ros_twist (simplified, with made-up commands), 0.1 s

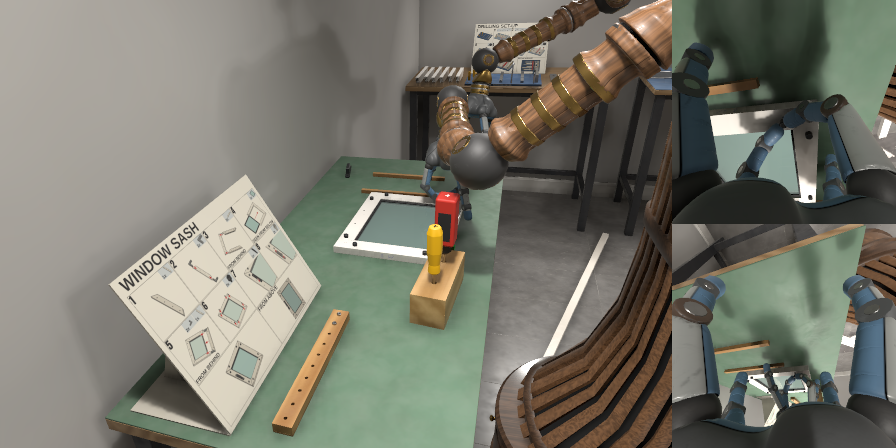R 418 -483 79, 12 32 -94, -42 87 25, 195, tips 0 -109 179, 110 0 179, 0 110 179, -110 0 179. L 478 -209 27, 2 1 -100, -86 -52 -3, 7, tips 0 13 162, 122 0 174, 0 -14 162, -125 0 173. Base. Camera 442 1147 653, 23 -86 -46, -97 -23 -6

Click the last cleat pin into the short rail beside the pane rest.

right_twist: {linear: {x: 0.000, y: 0.000, z: 0.000}, angular: {x: 0.00, y: 0.00, z: 0.00}}
right_gripper: {position: 0.195}
right_thumb: {thumb_x: 0.000, thumb_y: 0.000, thumb_z: 0.000}
right_index: {index_x: 0.000, index_y: 0.000, index_z: 0.000}
right_middle: {middle_x: 0.000, middle_y: 0.000, middle_z: 0.000}
right_ring: {ring_x: 0.000, ring_y: 0.000, ring_z: 0.000}
left_twist: {linear: {x: 0.000, y: -0.001, z: -0.011}, angular: {x: 0.00, y: 0.00, z: 0.00}}
left_gripper: {position: 0.000}
left_thumb: {thumb_x: 0.000, thumb_y: -0.024, thumb_z: -0.003}
left_index: {index_x: 0.000, index_y: 0.000, index_z: 0.000}
left_middle: {middle_x: 0.000, middle_y: 0.042, middle_z: -0.021}
left_ring: {ring_x: -0.011, ring_y: 0.000, ring_z: -0.011}
cmd_vel: {linear: {x: 0.000, y: 0.000}, angular: {z: 0.00}}
